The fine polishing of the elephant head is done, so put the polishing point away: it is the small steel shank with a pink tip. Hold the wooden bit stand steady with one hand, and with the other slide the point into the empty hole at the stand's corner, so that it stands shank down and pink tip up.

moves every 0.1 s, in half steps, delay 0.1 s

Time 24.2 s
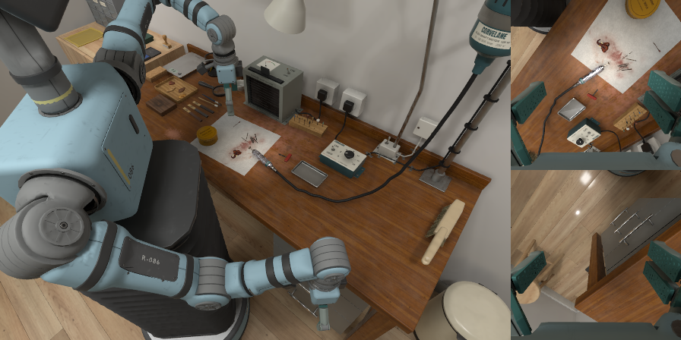C549 R526680301500600500495500600120e469642298 L474641442500600500495500600120e426562472

hold
L506498502501496498500
L526494513499484489500
L560488531496464476500
L597478555491440463500
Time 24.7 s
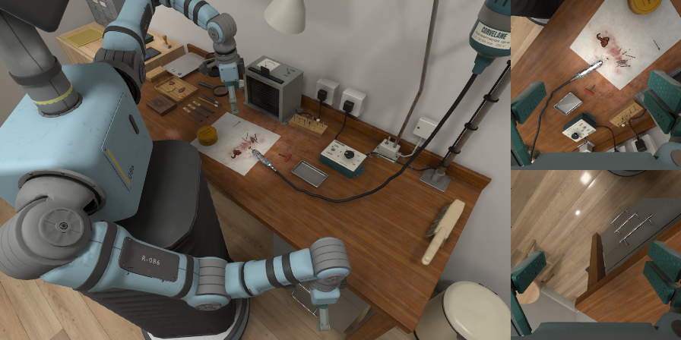C549 R526681301500600500495500600120e469642298 L480640445508600499482502598120e424566473

L622464584484416450500
L634456612476396442500
L633454637463378438500e492622508
L618466647448370441500
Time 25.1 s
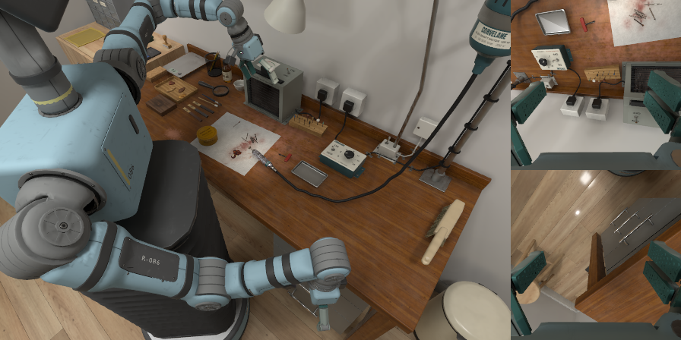C549 R526680301500600500495500600120e469642298 L506631468546589501428537558120e421584476

L609490651432362443500
L593524632424366453500
L585560599417372461500
L581586553416386474500
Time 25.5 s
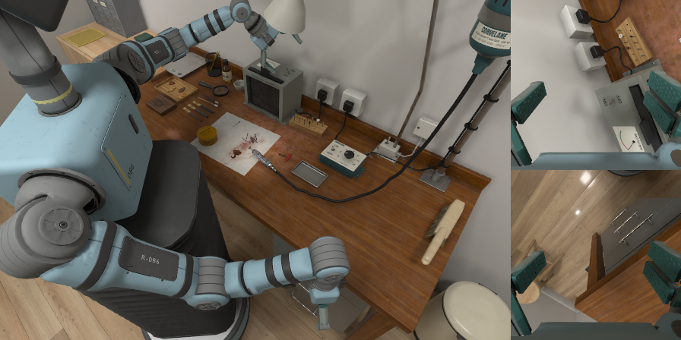C549 R526680301500600500495500600120e469642298 L527636496567573510440562450120e435611469

L579596505419402485500
L580594463425418493500
L576584433436434500500
L564564424449452503500
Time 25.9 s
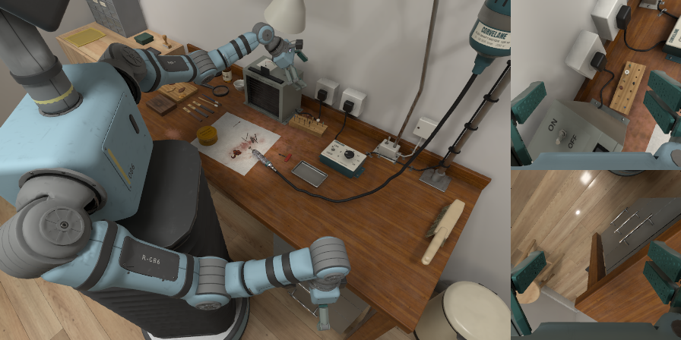C549 R526680301500600500495500600120e469642299 L544656490565576508491518402120e455620455

L549542432466466503500
L529524454481480503500
L512510478491492502500
hold
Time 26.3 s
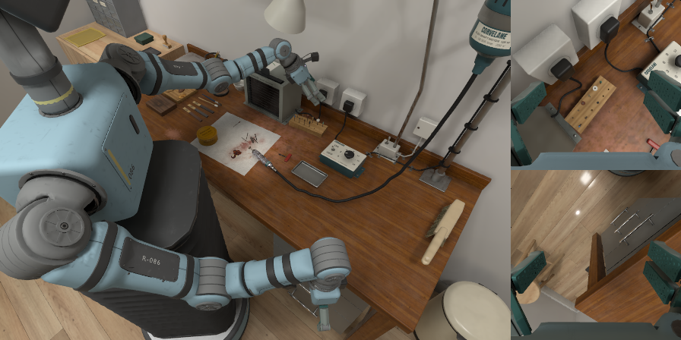C549 R526681301500600500495500600120e469642299 L551662480562578505507500400120e463620448

hold
hold
hold
R501506498 L501506498
R500518500e500518500 L501518498e500518500
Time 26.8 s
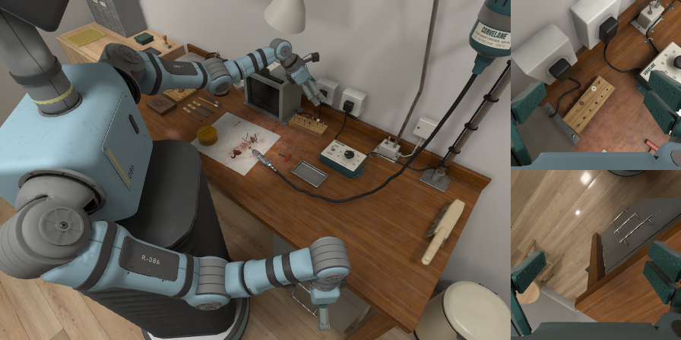C549 R526681301500600500495500600120e469642298 L551662480562578505507500400120e463620448

R498532499e500536500 L500532500e500536500
R498546499e500548500 L500548500e500546500
R500552500e498546499 L500552500e501544498
R500548500e498542499 L500548500e501542498
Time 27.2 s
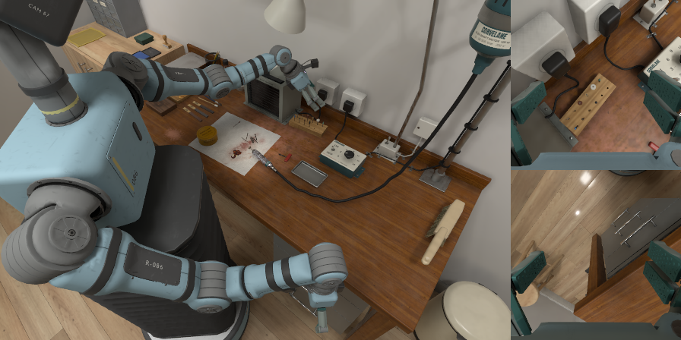C549 R526689301500600500495500600120e468651298 L551671480562578504507500400120e463629447

R500538500e500540500 L500536500e500538500
R500534500e502540501 L498534499e500538500
R500538500e500540500 L498538499e500540500
R500538500e500538500 L500536500e502538501
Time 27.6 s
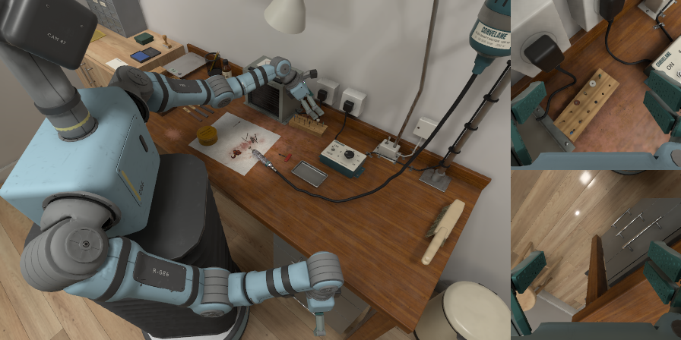C549 R526698301500600500495500600120e468659298 L551680480562578504507500400120e463638447

R500538500e500538500 L500538500e502538501
R500534500e502538501 L500534500e502538501
R500524500e504538501 L500526500e499536502
R500510500 Le499520502
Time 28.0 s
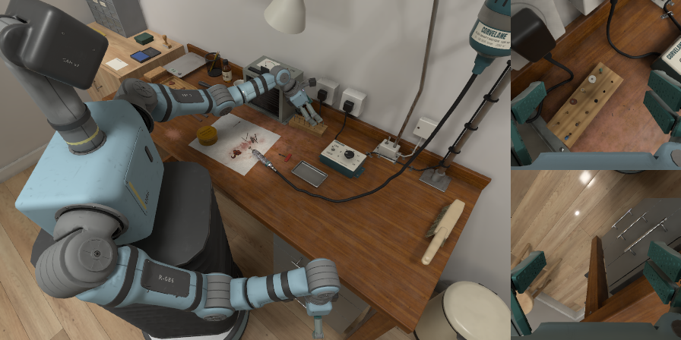C549 R526706301500600500495500600120e469668298 L551688480562578504507500400120e463646448

hold
hold
hold
hold
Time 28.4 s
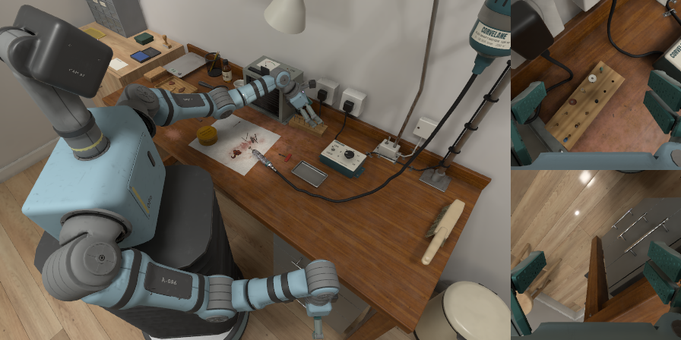C549 R526707301500600500495500600120e469668299 L551688480562578505507500400120e463646448

L500512500
L500524500
L500536500
L500546500499498502500
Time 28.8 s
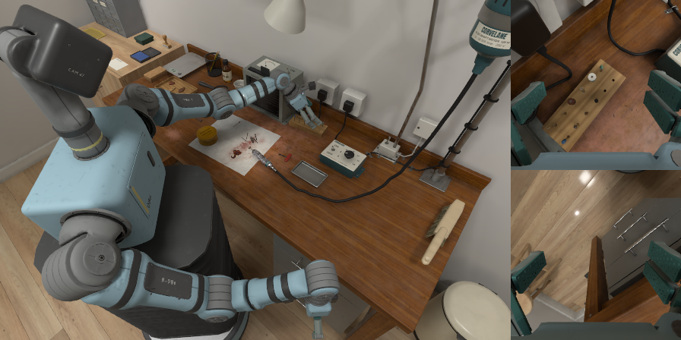C549 R526707301500600500495500600120e469668299 L551692480562578504507500400120e464647447

L499548502
L499542502
L500534500
L502526501
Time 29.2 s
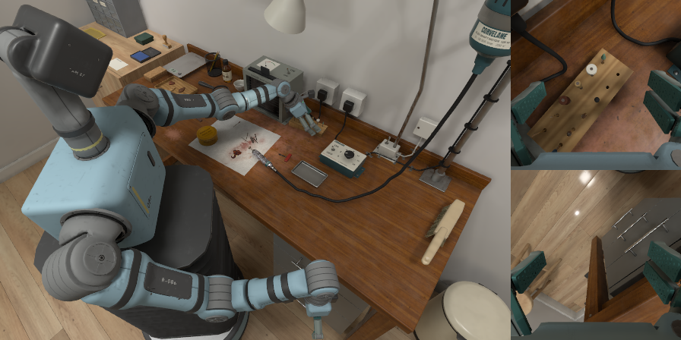C549 R526707301500600500495500600120e469668298 L551702480561579504508500400120e467645445

L500516500
L500510500
L500506500
hold
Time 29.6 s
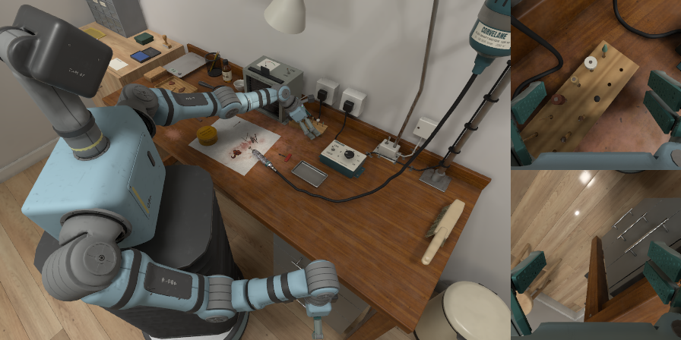C549 R526707301500600500495500600120e469668298 L552705480562579505508500400120e470642444

hold
L498500499500500500492
hold
L500498500
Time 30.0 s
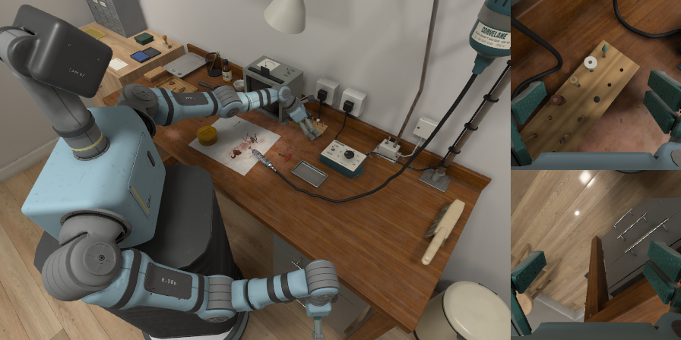C549 R526707301500600500495500600120e469668299 L551705480562579505508500400113e469643444

hold
L500500500500500500491
L500498500
L500496500500500500488
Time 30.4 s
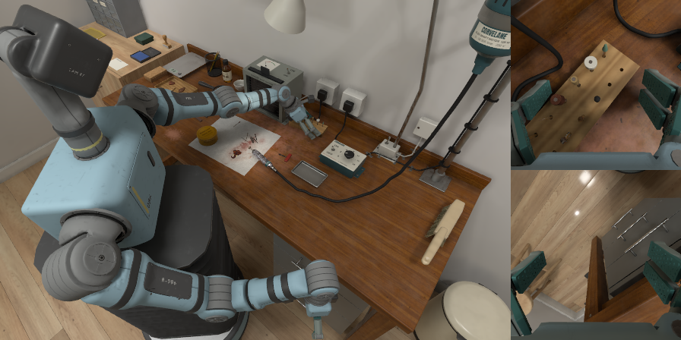C549 R526707301500600500495500600120e469668299 L552705480562579505508500400103e469642444

L500496500
L498496499500500500488
L500496500
L500498500
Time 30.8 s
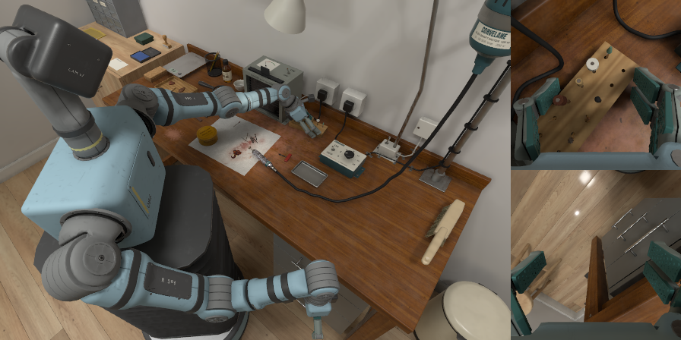C549 R526707301500600500495500600120e469668299 L552704480562579505508500400086e468643444

hold
hold
hold
L498500499500500500490
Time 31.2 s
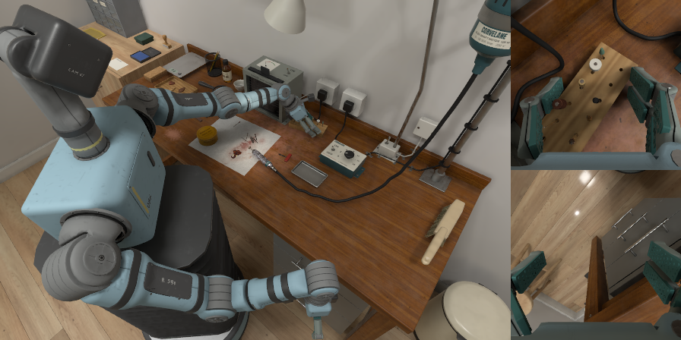C549 R526707301500600500495500600120e469668298 L552704480562579505508500400085e468643444

hold
hold
hold
L502502501500500500490
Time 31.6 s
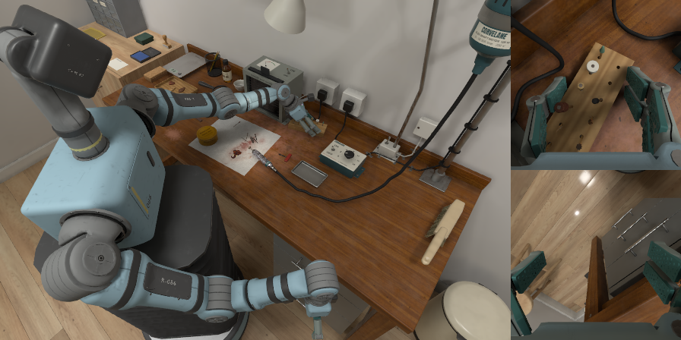C549 R526707301500600500495500600120e469668298 L551703480562579504508500400076e468644444

hold
hold
L500504500500498500494
hold
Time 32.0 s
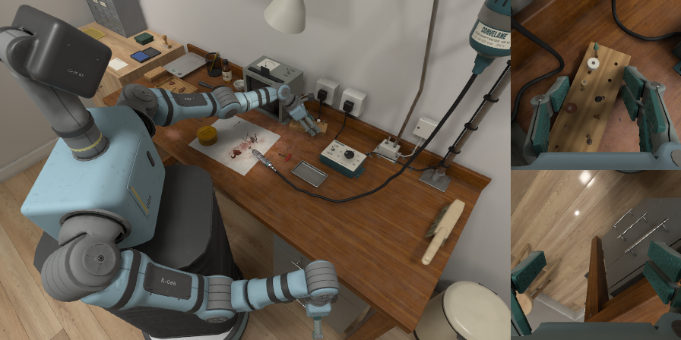C549 R526707301500600500495500600120e469668298 L552703480562578504507500400069e468644444

hold
L499504502499500502500
L499504502499500502490
L499504502500500500490
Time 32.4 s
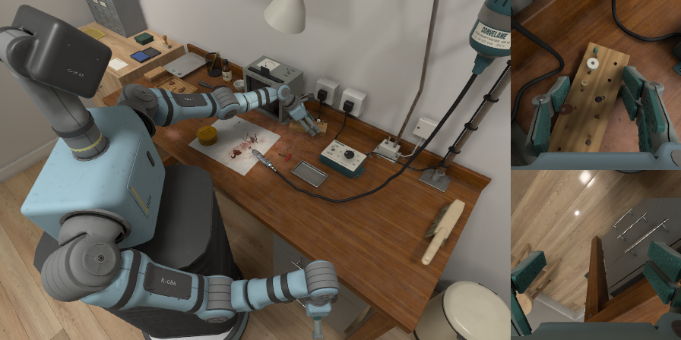C549 R526707301500600500495500600120e469668298 L552703480562578504507500400067e468643444

L500506500500498500484
hold
hold
hold
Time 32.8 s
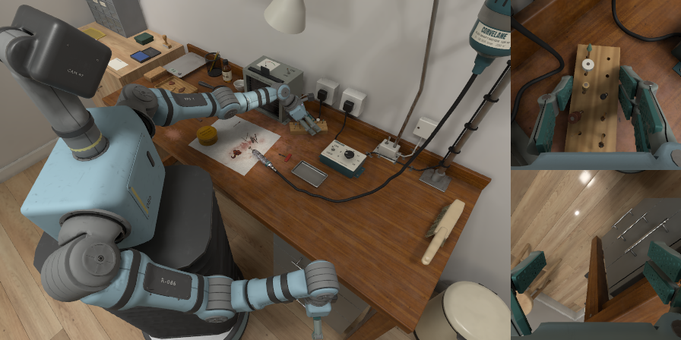C549 R526707301500600500495500600120e469668299 L552703480562578504508499400058e468644444

L500500500
L498496499
R500500500 L497484497
L492468490500502500500
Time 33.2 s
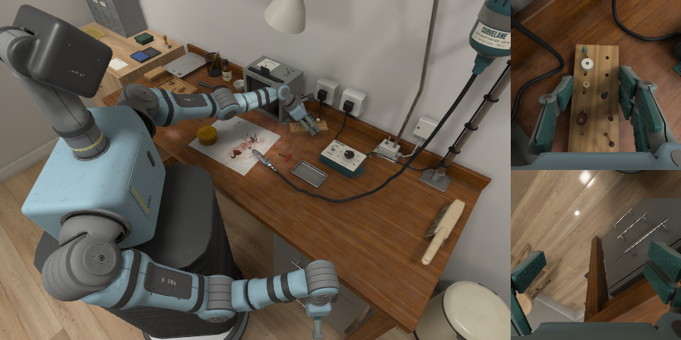C549 R526707301500600500495500600120e469668299 L551703480562579505508499400058e466647445

L487456478500506500500
L485448465500510500500
L483444448500516500500
L483444433498522499500
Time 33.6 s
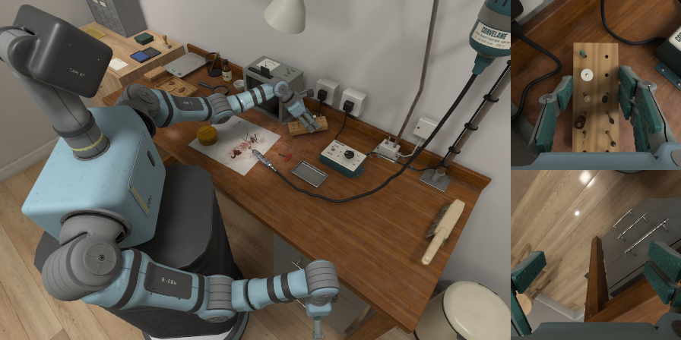C549 R526707301500600500495500600120e469668298 L549693474562579503504501400057e458653447

L484448419498528499500
L486448412498534501500
L487448408498536501500
R499500502 L487448408498538499500
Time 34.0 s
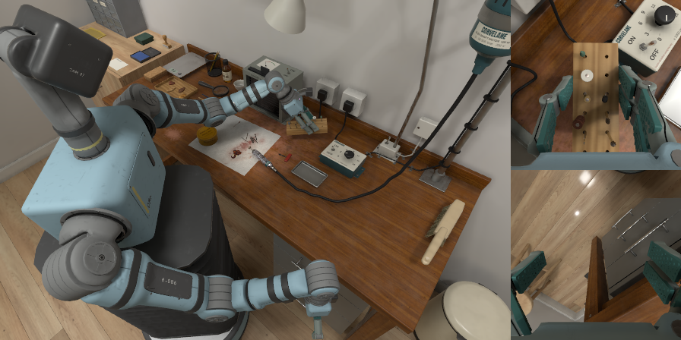C549 R526707301500600500495500600120e469668298 L545681457561579490483501401057e455655447

R501498513506504500500 L488448406498538499500
R503494526516510502500 L489450408498536501500
R504488549528518505500 L488458412498536501500
R502482569539524510500 L490466413498538501500
